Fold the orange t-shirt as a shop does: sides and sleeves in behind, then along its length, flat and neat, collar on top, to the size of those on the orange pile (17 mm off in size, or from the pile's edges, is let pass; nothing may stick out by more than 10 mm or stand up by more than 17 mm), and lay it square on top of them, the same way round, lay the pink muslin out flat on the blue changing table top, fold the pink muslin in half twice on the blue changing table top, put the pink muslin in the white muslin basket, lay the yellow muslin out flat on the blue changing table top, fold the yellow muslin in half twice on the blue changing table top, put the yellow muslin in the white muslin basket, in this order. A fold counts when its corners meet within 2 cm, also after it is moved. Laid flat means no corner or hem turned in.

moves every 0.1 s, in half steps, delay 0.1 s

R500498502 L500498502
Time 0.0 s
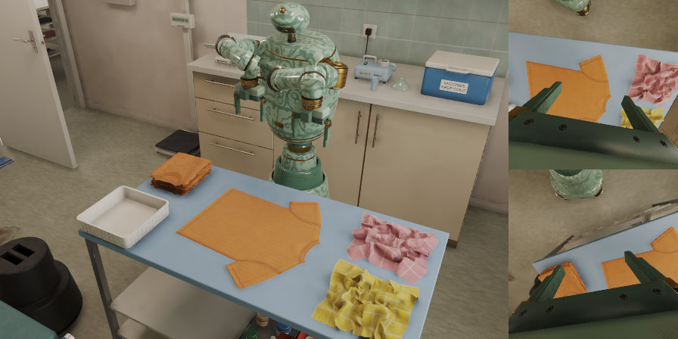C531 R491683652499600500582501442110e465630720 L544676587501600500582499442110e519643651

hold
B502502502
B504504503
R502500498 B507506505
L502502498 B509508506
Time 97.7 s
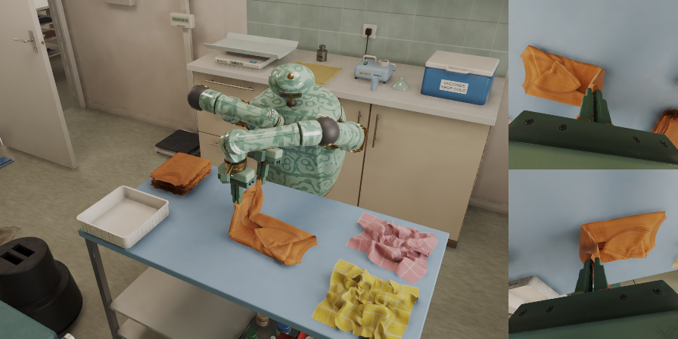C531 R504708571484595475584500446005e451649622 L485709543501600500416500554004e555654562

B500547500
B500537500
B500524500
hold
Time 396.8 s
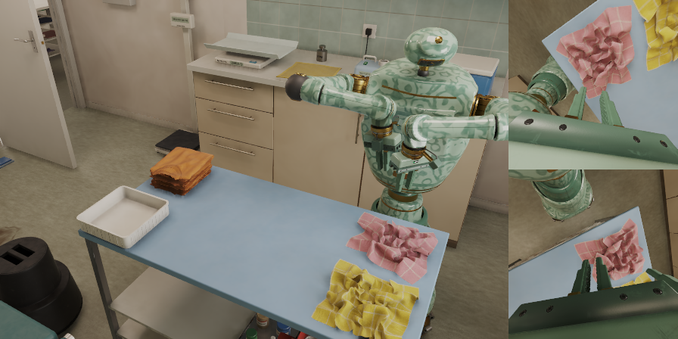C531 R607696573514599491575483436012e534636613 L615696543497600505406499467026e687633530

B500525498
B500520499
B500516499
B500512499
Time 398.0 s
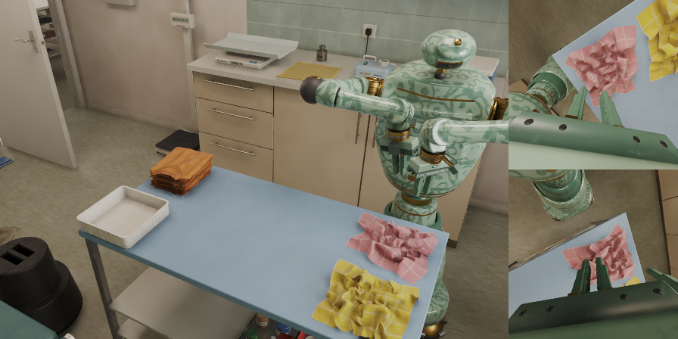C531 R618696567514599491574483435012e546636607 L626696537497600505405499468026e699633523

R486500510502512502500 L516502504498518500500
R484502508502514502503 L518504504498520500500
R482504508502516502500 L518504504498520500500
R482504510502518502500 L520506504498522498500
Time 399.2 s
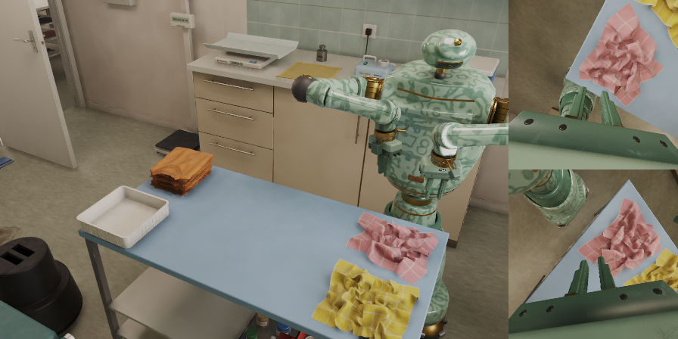C531 R606701573508599490543488410019e540638615 L638702539500600501402500520026e707634522

R482518512504526502500 L520520508498534500500
R484520510502526502500 L520520506496534500500
R484522510502528502500 L520522506496534498500
R484522510502528502504 L518522508498534498500
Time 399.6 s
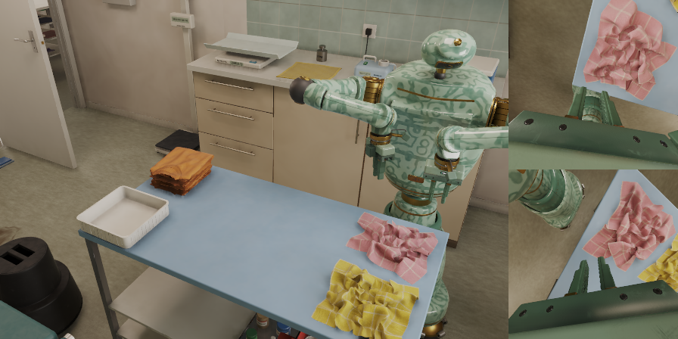C531 R602705575505599491524490404019e538641617 L642706541500600499410501544026e709635522

R486524508502526504500 L516524508498534500500
R488524506504526504503 L514524508498534500500
R490526506504528502500 L514526508496534500500
R492526506502528502500 L512526508496534500500
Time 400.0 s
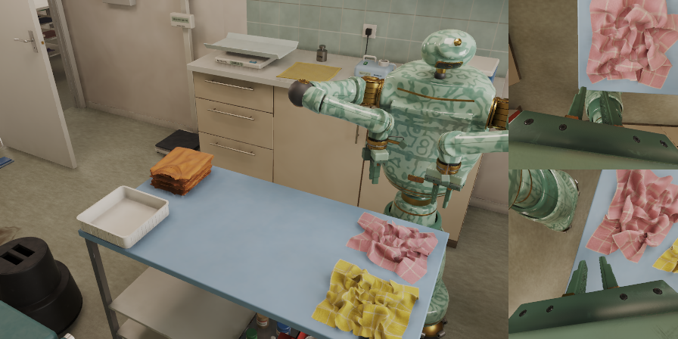C531 R599710576501600493504493400023e537643618 L645711542500600497424502565026e711636521

R494526506502526502500 L510526508498534500500
R496526504502526502503 L510526506498534498500
R496528502502526502500 L510526506498534498500
R498526502502526502500 L508526508498532500500
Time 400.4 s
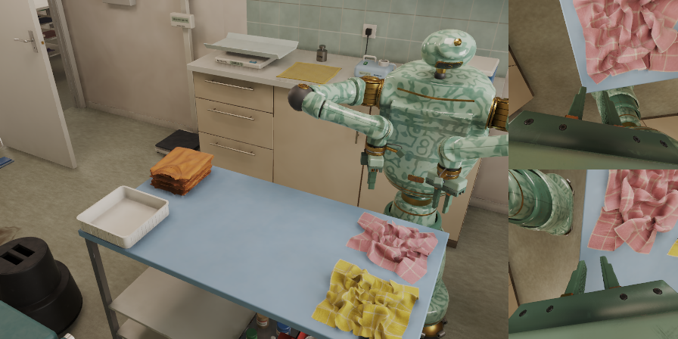C531 R598716577498600494484494401026e537647617 L647717544500600495443504582026e711638521

R500526502502524500500 L506528508498530500500
R500528500500524500500 L504530508500530498500e490506498
R500532500500524500500 L504530506500530498500e486506500
R500532500500524500500 L502530506500530498500
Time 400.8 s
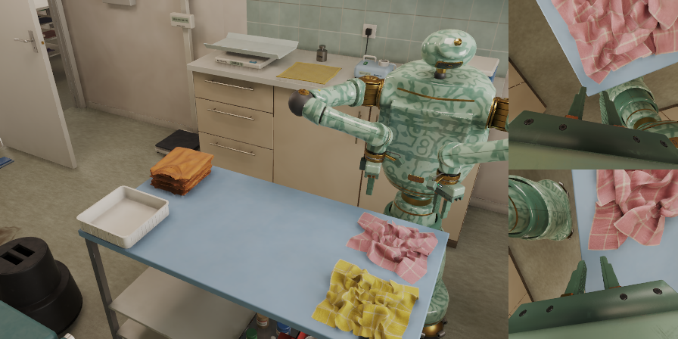C531 R598722577497600496467495406026e537652615 L648724545500600495463505593026e709640520

R502534500498522500500 L502530508500528500500
R502534500498520500500 L502530508500524500500
R502532500500518498500 L502530508500522500500
R502530500500518498500 L500530506500522498500
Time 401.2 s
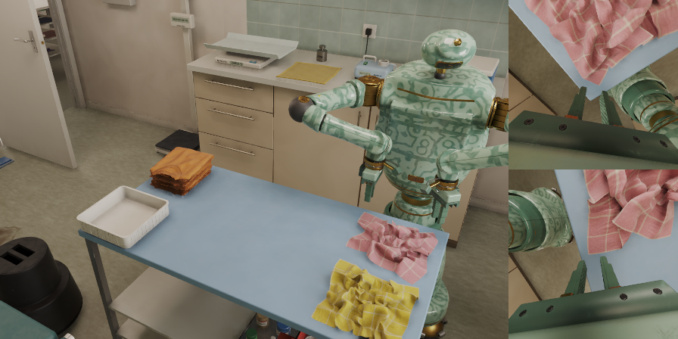C531 R598730577497600496452495412026e538657614 L649730547500600495482505598026e707642520

R502530500498516500500 L500526504500522498500
R502528502498514500500 L500524504500520500500
R502524502500514500500 L500522506500518500500
R500520500500512500500 L498520506500514500500
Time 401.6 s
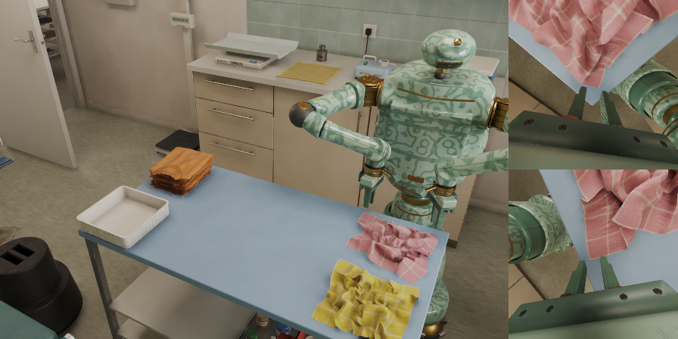C531 R598736577497600496442495418026e538662614 L649736548500600495498505600026e704645520

R500512500 L498512502500508500500
R500504500500502500500
hold
hold
R498510502500500498500 L498508502
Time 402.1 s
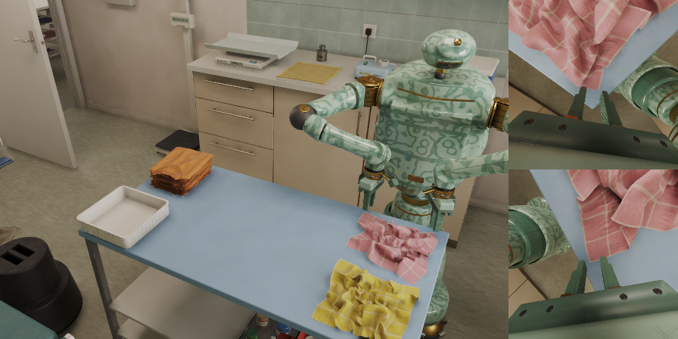C531 R598738577497600496439495421026e539665614 L649738548500600495503505600026e703647520

R494520504 L494520502502500500500
R494524504 L494524502
R496522502502500500500 L496522502
R500518502 L500518502
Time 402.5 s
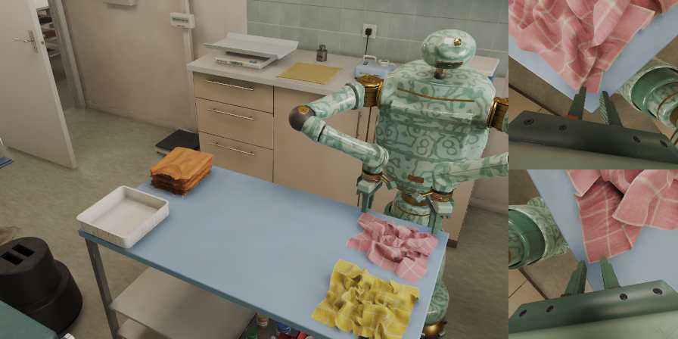C531 R597742577498600496439496421026e538667615 L648742548500600496503504600026e701649519

R500514502 L500512500
L500506500
hold
hold
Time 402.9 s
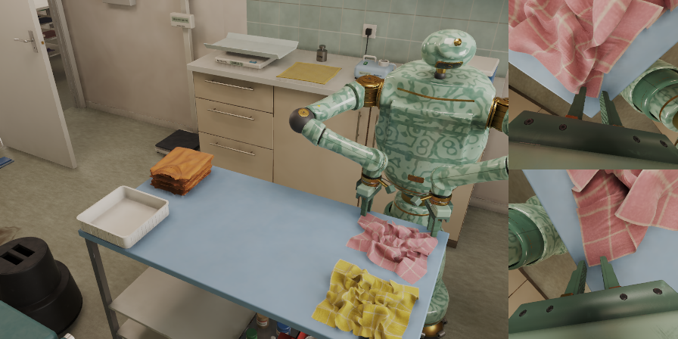C531 R597745578498600497439496421026e539669615 L647745548500600496503504600026e700652519

L500500502
R500502500 L500502502
R500504500 L500504500
R500504502 L502504500
R502504502 L502504500
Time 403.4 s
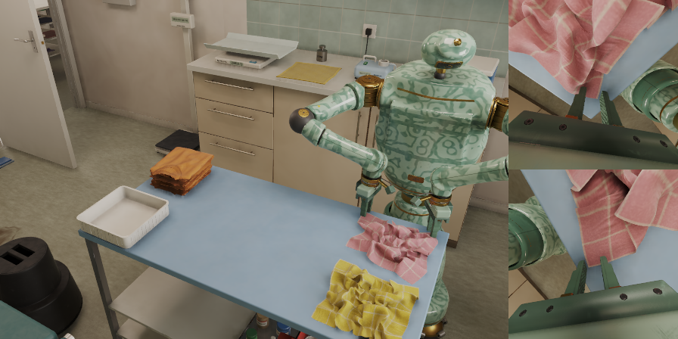C531 R597746577498600497439496421026e539669615 L647746548500600496503504600026e700652519

R502504500 L500504500
R500504500 L500504500
R500504502 L500504500
R500506502
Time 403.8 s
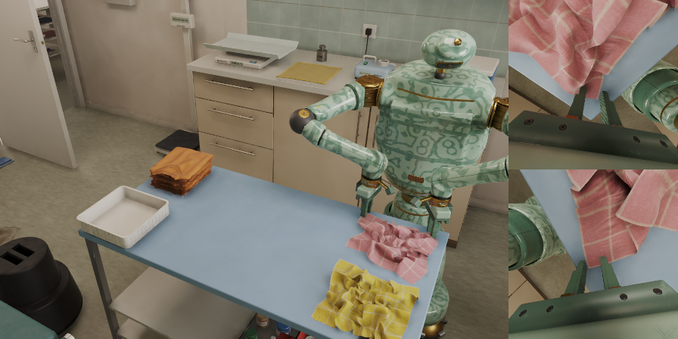C531 R597746577498600497439496421026e539669615 L647746548500600496503504600026e700653519

hold
R500504502
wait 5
R498504500500502500496 L500504500500500500496
L500504498
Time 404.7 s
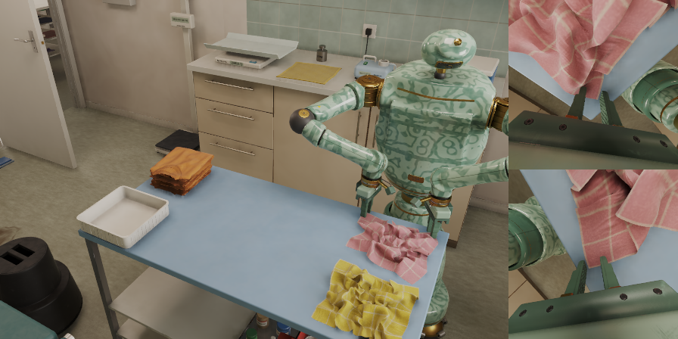C531 R597746578498600497438496421025e539669615 L647746548500600496503504600022e700653519

R496504498498500500494 L500504496498500500496
R496504496 L500504494
R496504496498500502494 L500504494498500500495
R494504494 L500504492
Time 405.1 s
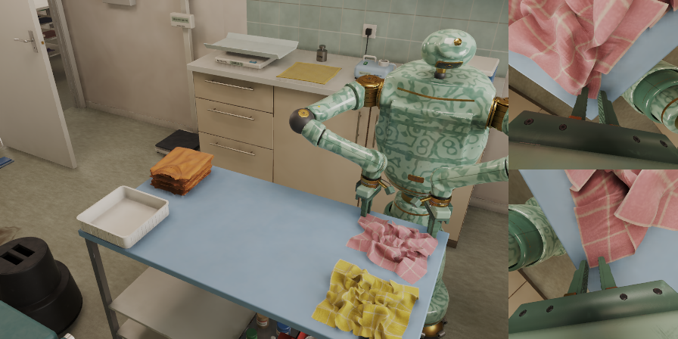C531 R597746577498600496438496421015e539670615 L647746548500600495503505600016e700653519

R496504494498500502496 L500504492496500500495
R494506494496500502500 L500504492
R496504494496500504496 L500504494496500498497
R494504492496500504500 L500504492494500500500
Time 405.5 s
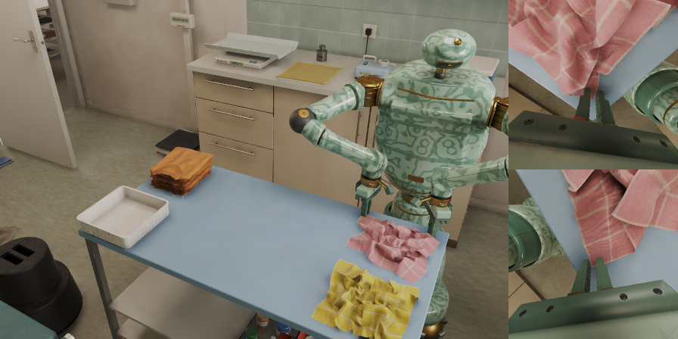C531 R596746577496600495438494422009e539669615 L647746547500600494503506600010e700652519

R494504494496500504497 L500504490494500500497
R494504494496500504500 L500504490494500500500
R496504496 L502504492496500500495
R496504496498500502500
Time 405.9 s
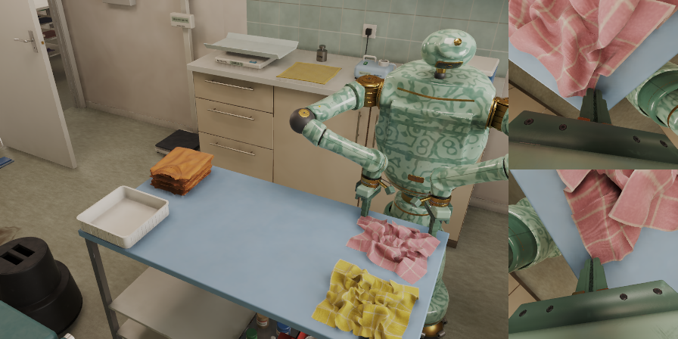C531 R596746576494600492439490422003e539669614 L647746546500600490503510599000e699652520

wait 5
L500506498
hold
hold
R498506498 L500504498
hold
R498504498
hold
hold
hold
L500506498
hold
L500504498
R498506498
hold
R498504498
L500506498
hold
L500504498
hold
hold
R498506498
hold
R498504498 L500506498
hold
hold
L500504498
R498506498
hold
R498504498
hold
L500506498
hold
L500504498
R498506498
hold
R498504498
L500506498
hold
hold
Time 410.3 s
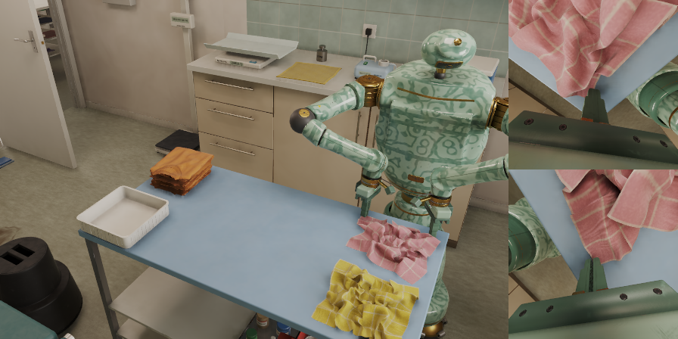C531 R595746575494599491439489422003e539669614 L647746546499599490503510599000e699652520

L500504498
R498506500
hold
hold
R498504500
L500506498
hold
R498506498 L500504498
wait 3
R498504500
L500502498
R498502498
R498500498 L500498498
R498496500 L500494498
R500488500 L502488500
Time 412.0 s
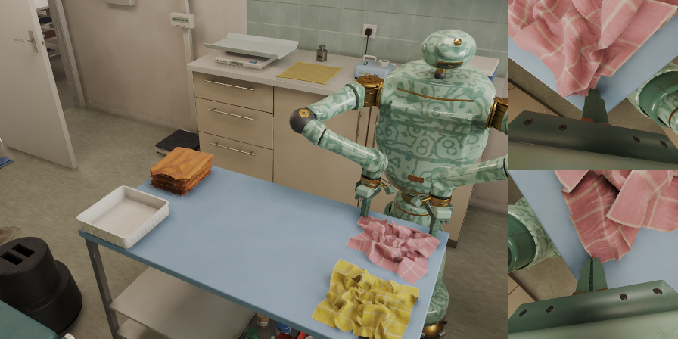C531 R595746575494599492439489422002e539669614 L647746545500599490503510599000e699652520

R500482500 L502482502
R500480502 L500480502
R500488502 L500486500
hold
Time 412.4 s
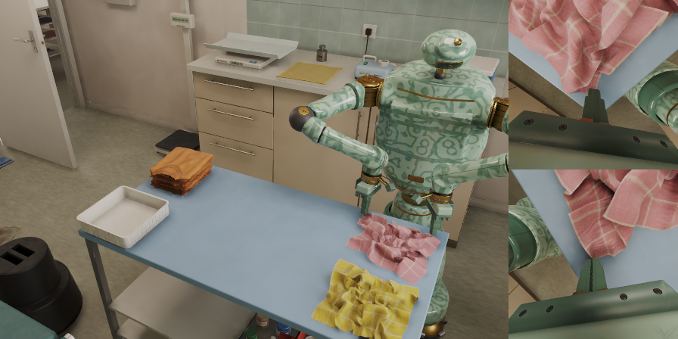C531 R595743575493599491439489422002e538667614 L647742545499599490503510599000e700649520

hold
L500496500500500500514
L500492502502500500530
L500490502512500500500
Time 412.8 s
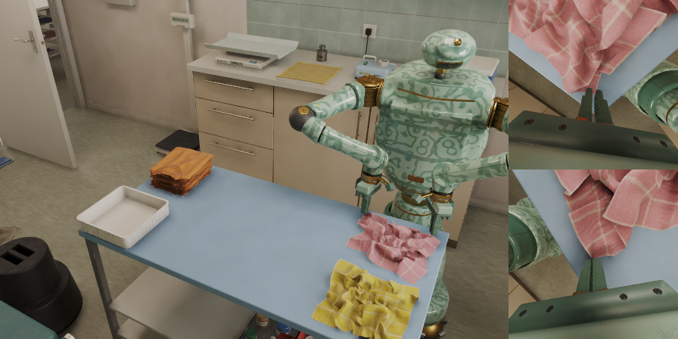C531 R595742575493599492439489422002e538667615 L647742545500599490503510599022e700649520

L500490500520500500500
L500492500516500500500
L502494500
hold
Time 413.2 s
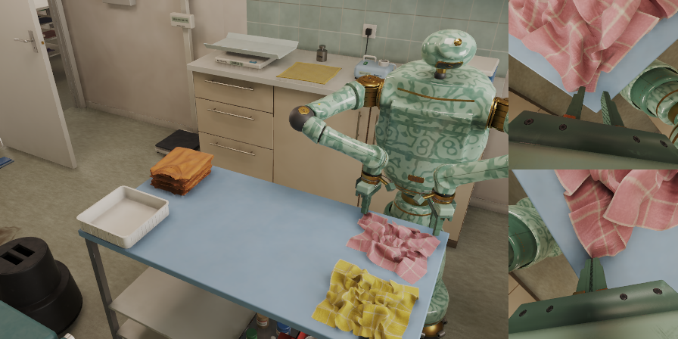C531 R595742575493599492439489422002e538667615 L647740545500600500503500600030e704649519

hold
hold
L504504502500496498491
L510508502498492498500
L510514502
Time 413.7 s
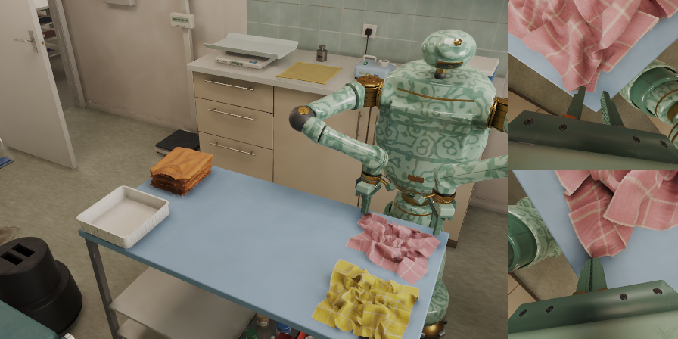C531 R595742575493599492439489422002e538667615 L648740545501600500501500600021e705649519

L508518504
L502518502
L496516498
L494510496
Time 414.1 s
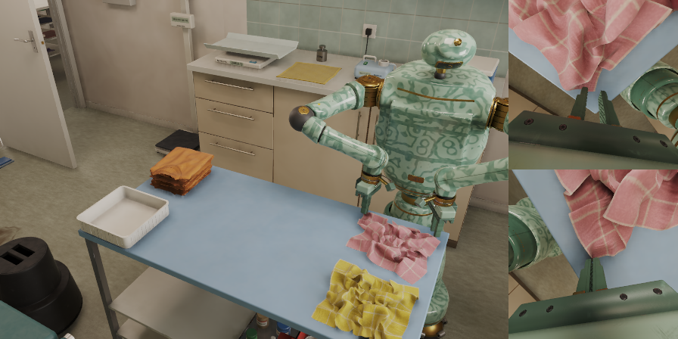C531 R595742575493599492439489422002e538667615 L649743546501600499500501600021e705651519

L492506496
L494504496
L496502498
hold
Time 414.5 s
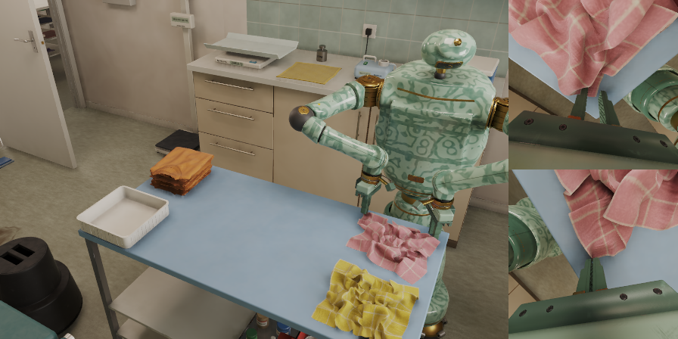C531 R595742575493599492439489422002e538667615 L648745545501600499500501600021e703652519

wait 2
L500500500
L500502500
L500504502
L500504502
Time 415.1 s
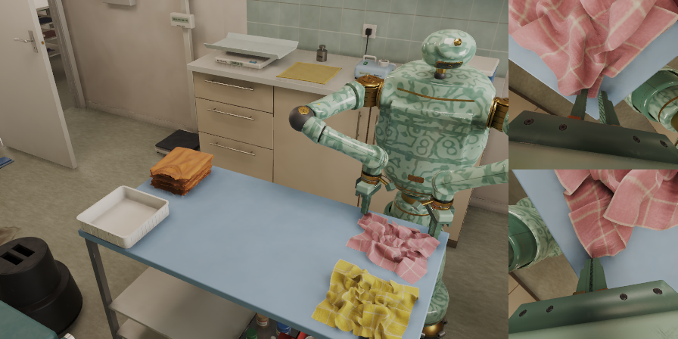C531 R595742575493599492439489422002e538667615 L647746544501600499500501600021e703653519

L500504500
L502506500
hold
hold
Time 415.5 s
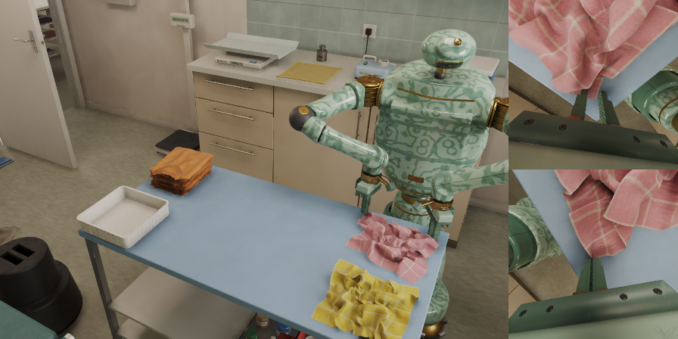C531 R595742575493599491439489422002e538667615 L647746545500600499500501600021e703653519

hold
hold
L500504500
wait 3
L502504500502500500497
L502504498
L502504498502500502497
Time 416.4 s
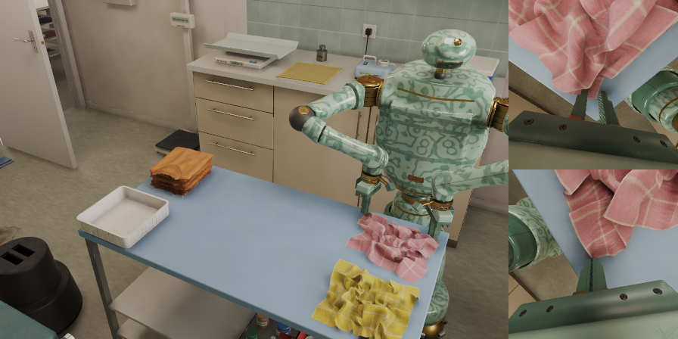C531 R595742575493599491439489422002e538667615 L647746544500600499500501600018e703653519

L500504496
L500504496500498500496
hold
L502504496500500500497
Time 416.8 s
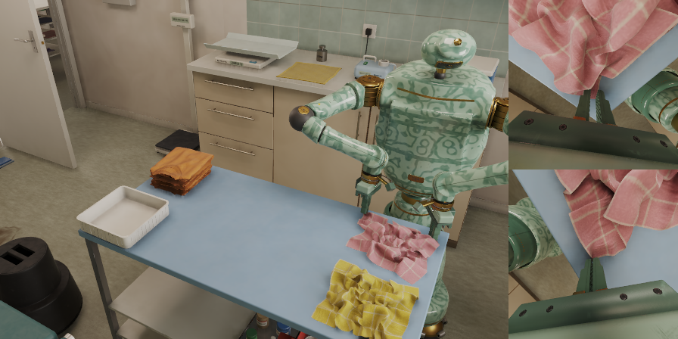C531 R595742575493599491439489422002e538667615 L647746544500600500499500600012e704653519

hold
L502504496498500500497
L502504494
hold
